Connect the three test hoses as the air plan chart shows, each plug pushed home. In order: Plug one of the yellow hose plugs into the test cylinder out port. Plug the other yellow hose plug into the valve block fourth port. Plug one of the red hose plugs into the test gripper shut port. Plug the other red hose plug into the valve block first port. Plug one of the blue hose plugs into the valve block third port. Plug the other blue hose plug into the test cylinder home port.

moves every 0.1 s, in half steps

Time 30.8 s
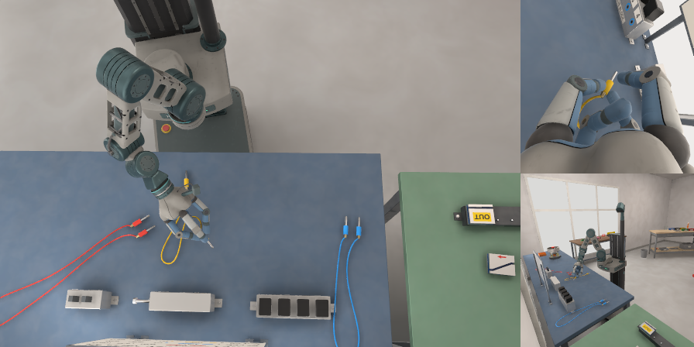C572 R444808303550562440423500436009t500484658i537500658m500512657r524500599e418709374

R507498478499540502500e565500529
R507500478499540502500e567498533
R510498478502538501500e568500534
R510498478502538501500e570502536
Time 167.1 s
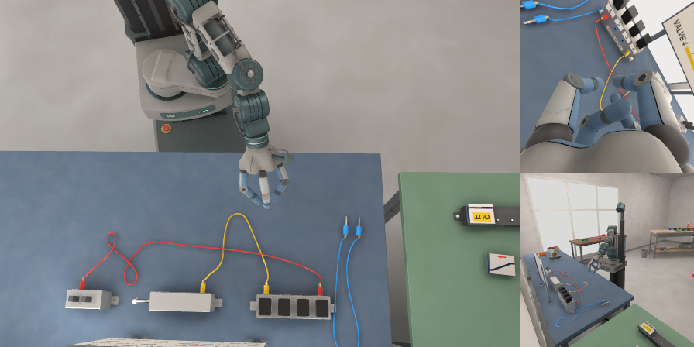C572 R493782321510571430401500485022t500480657i526500657m500520658r524500599e454704422

B500500508
B500500515
B500500522
R502500501 B500500528
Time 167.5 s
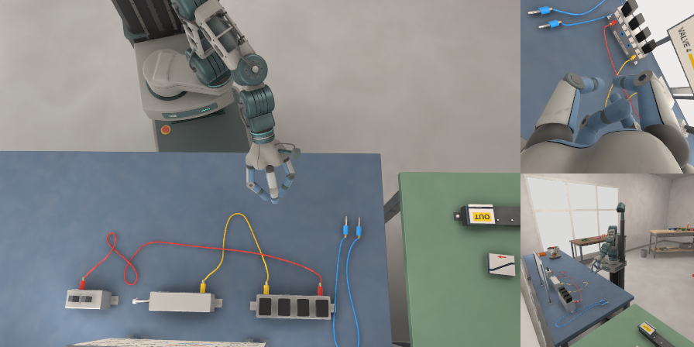C572 R498782325513571430402500482022t500480657i526500657m500520658r524500599e455704423

B500500534
B500500539
B500500544
B500500549
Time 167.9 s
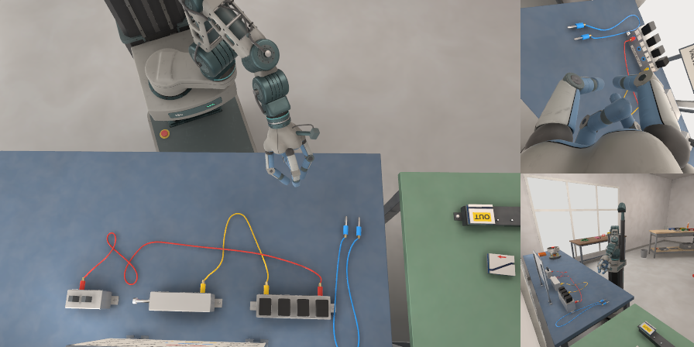C572 R514782338522571433405500468022t500480657i526500657m500520658r524500599e457704429

B500500554
R502500501 B500500558
B500500562
B500500567
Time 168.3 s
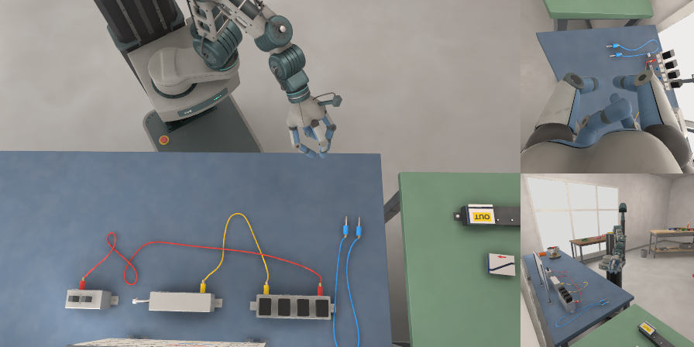C572 R532782359534571438413500451022t500480657i526500657m500520658r524500599e460704437

R499498502 B501500571
B501500574
B500500576
B500500578
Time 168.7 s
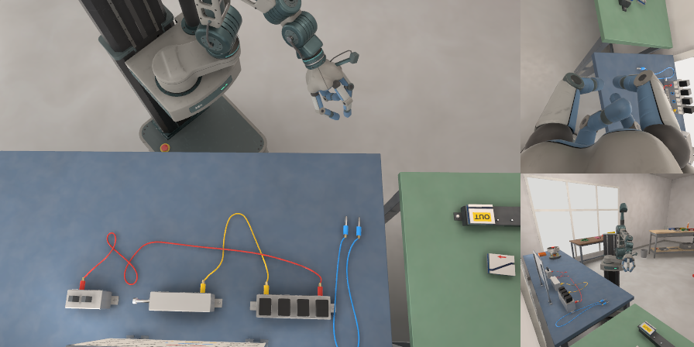C572 R549782389547571447426500433022t500480657i526500657m500520658r524500599e460704448

B500500581
B500500583
R500500500 B500500584
B500500584
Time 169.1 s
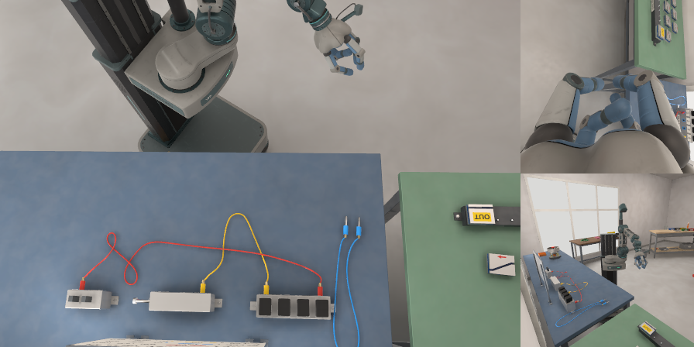C572 R559782426559571461445500416022t500480657i526500657m500520658r524500599e458704461

B500500584
B500500584
B500500583
B500500582
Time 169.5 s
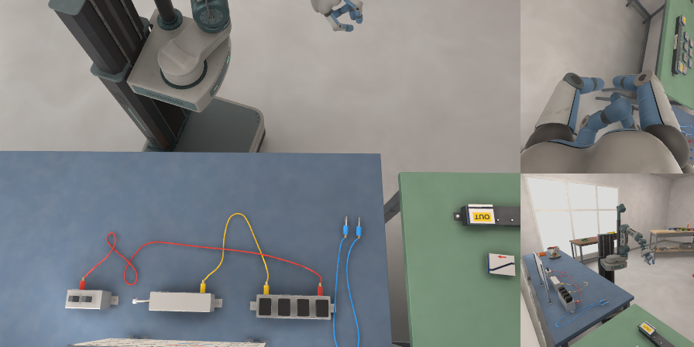C572 R560782459566571475465500406022t500480657i526500657m500520658r524500599e453704472

B501500580
B501500578
B500500575
B500500572
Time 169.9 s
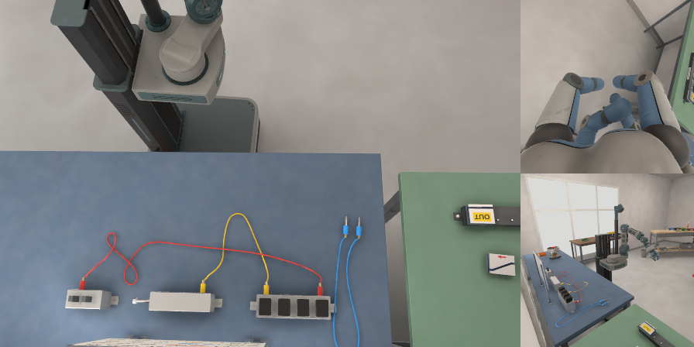C572 R551782498571571494492500400022t500480657i526500657m500520658r524500599e446704482

B500500569
B500500565
B500500561
B500500556
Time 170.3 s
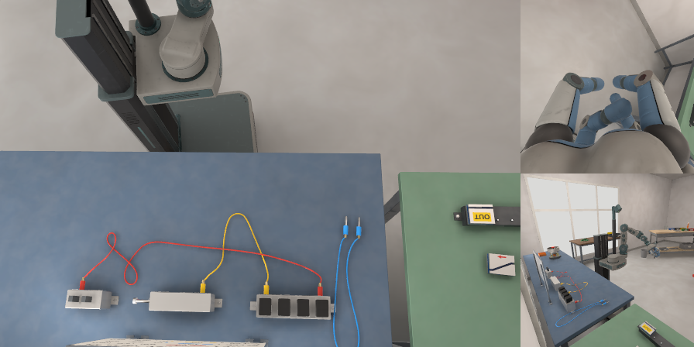C572 R538782525570571508511500401022t500480657i526500657m500520658r524500599e438704488

R501500498 B500500552
B500500546
R501500498 B500500541
R501500498 B500500535
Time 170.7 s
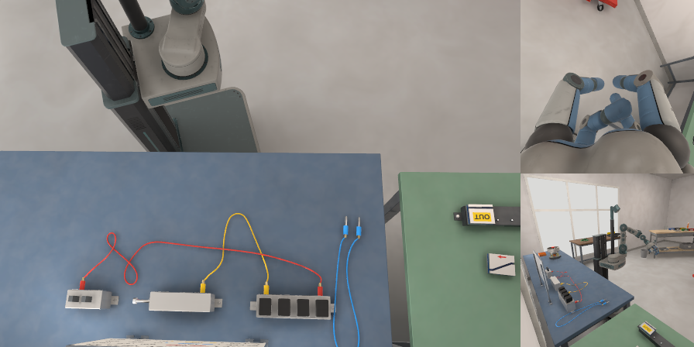C572 R527782540569571517524500403022t500480657i526500657m500520658r524500599e431704491

B500500530
B500500524
R501500498 B500500518
B500500512
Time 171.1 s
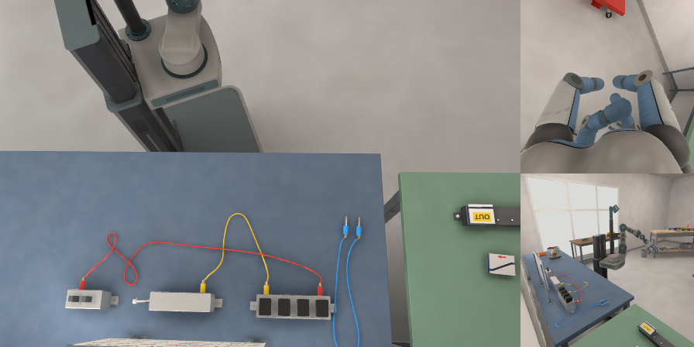C572 R519782549567571522532500405022t500480657i526500657m500520658r524500599e428704492

B500500506
R501500498 B503500498
B511500488
B521499475
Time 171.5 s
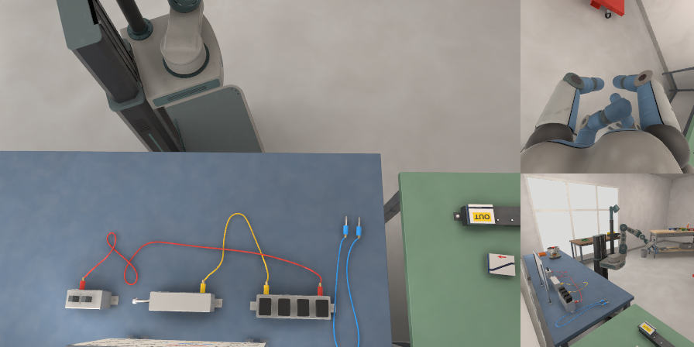C572 R521782548568570522531500405022t500480657i526500657m500520658r524500599e430704493

R507502500 B531499462
B540498452
R503500499 B548497444
B555497437
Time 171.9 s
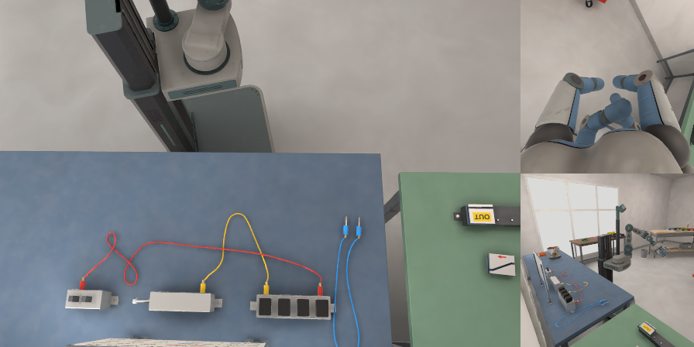C572 R557782533570570510514500401022t500480657i526500657m500520658r524500599e453704494

R502502497 B560496433
B562496428
R502500497 B563495426
B564495427
